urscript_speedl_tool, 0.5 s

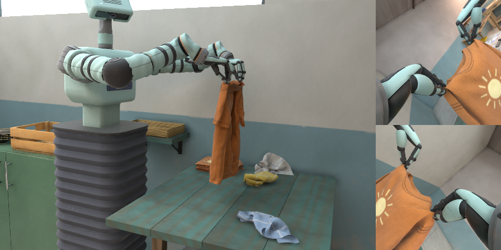R 144 45 1290, 42 91 3, 91 -42 7, 0, tips 11 38 104, 19 42 106, 3 37 104. L 216 44 1453, 25 91 -34, -56 42 72, 0, tips 12 -35 105, 19 -43 106, 4 -34 103. Base. Camera 1324, 0 16 99, 100 -3 0

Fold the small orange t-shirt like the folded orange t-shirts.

speedl(in_tool([-0.090, 0.156, 0.076, -0.10, 0.00, 0.00]), a=5) # right
rq_move(255) # right
set_thumb([0.000, 0.000, 0.000]) # right
set_index([0.000, 0.000, 0.000]) # right
set_middle([0.000, 0.000, 0.000]) # right
speedl(in_tool([-0.095, -0.154, 0.075, 0.10, -0.01, 0.00]), a=5) # left
rq_move(255) # left
set_thumb([0.000, 0.000, 0.000]) # left
set_index([0.000, 0.000, 0.000]) # left
set_middle([0.000, 0.000, 0.000]) # left
set_base([0.000, 0.000, 0.000])
